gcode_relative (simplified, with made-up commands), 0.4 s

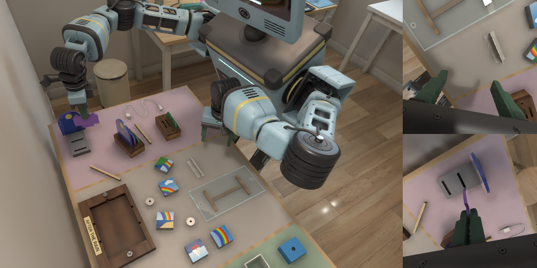R 608 -243 127, 1 0 -100, -38 -92 0, 4. L 305 92 112, 1 1 -100, 66 -75 0, 76. Base. Camera 779 495 813, -47 -48 -74, -77 63 9

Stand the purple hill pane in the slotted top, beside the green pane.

T1 G91 G1 X-77.3 Y22.4 Z27.8 A0.0 B0.1 C-22.1 S0.0
